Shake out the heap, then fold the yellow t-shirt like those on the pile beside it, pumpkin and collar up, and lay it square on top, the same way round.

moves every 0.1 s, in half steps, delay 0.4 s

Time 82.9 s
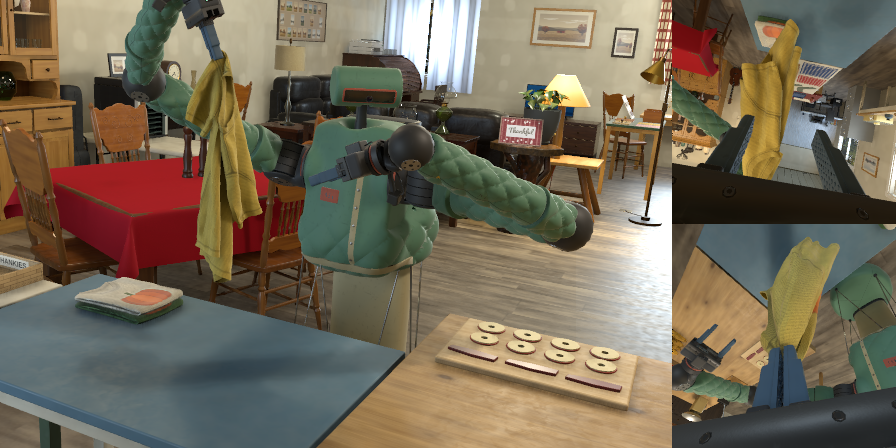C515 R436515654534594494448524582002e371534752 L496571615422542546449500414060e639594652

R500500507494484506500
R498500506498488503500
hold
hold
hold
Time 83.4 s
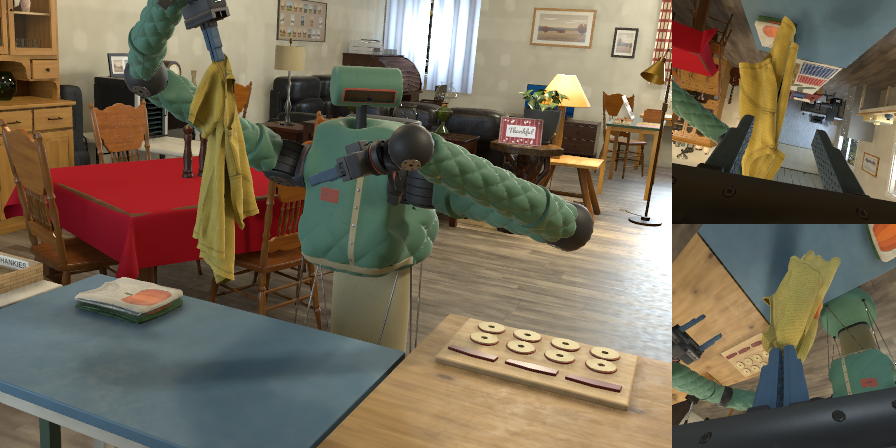C515 R436516655529595494433525570002e372531754 L497571615422542546449500414060e639594652

hold
hold
hold
hold
hold
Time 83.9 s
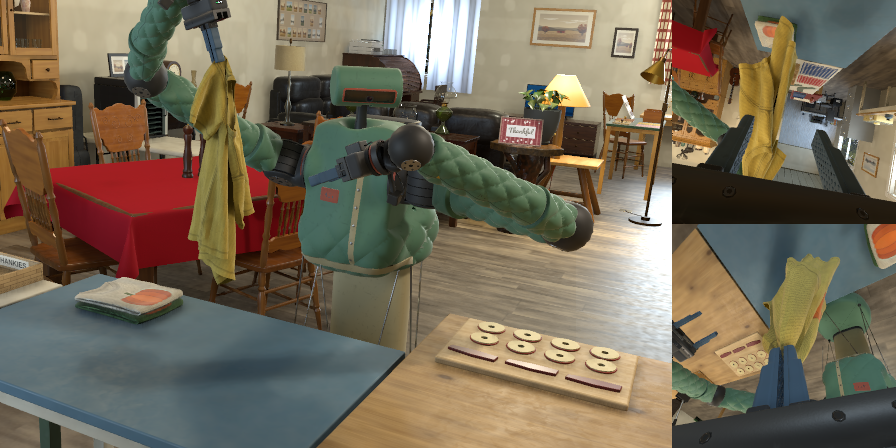C515 R436516655529596496431524568002e372531753 L496571615422542546449500414060e639594652

hold
hold
hold
hold
hold
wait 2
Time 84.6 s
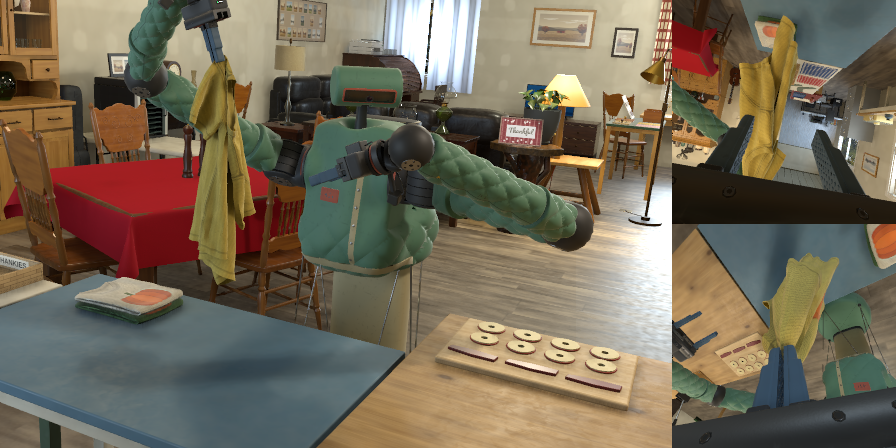C515 R436516655529596496431524568002e372531753 L496571615422542546449500414060e639594652

L490496508500504500500
L478496514500508500497
L460498524500514500500
L447498529502518501500e436504469
Re508500491 L438498535502520501500e428504467
L435498536502522501500e420506466
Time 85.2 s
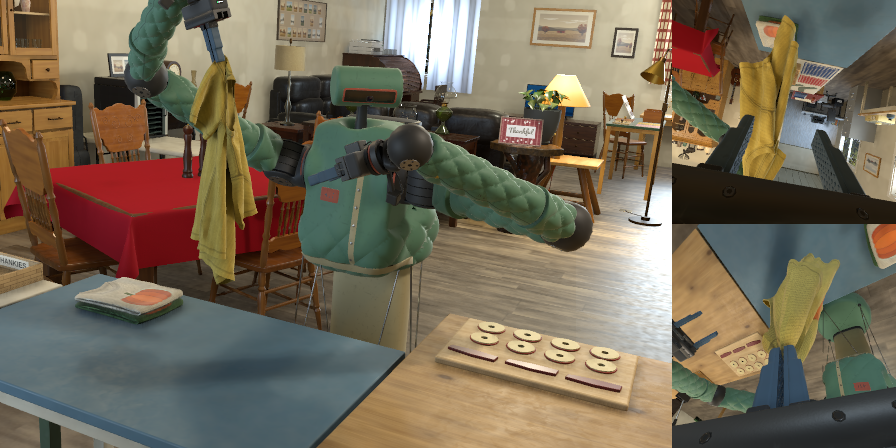C515 R436516655529596496431524568002e372531753 L495571616423542549446500416059e637594651

L435496536501522503500e420506468
L437498537501522503496e413516468
Re507510483 L435496536502522501500e403532469
L435500536502522501495e400536469
L435500536502522501500e401524475
